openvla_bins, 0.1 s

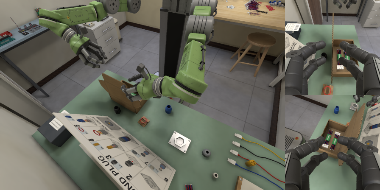R -201 -162 626, 73 60 32, -25 68 -69, 23, tips 18 -21 146, 18 17 146, -18 18 146, -18 -18 146. L -50 -34 526, -67 -5 74, 56 -68 47, 26, tips 18 21 147, 18 -21 147, -18 -21 146, -18 21 147. Base. Camera 626, -8 -60 -80

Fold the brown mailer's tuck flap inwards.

126 134 125 131 142 130 53 128 128 128 128 128 128 128 128 128 128 128 128 128 128 128 128 128 128 53 128 128 128 128 128 128 128 128 128 128 128 128 128 128 128
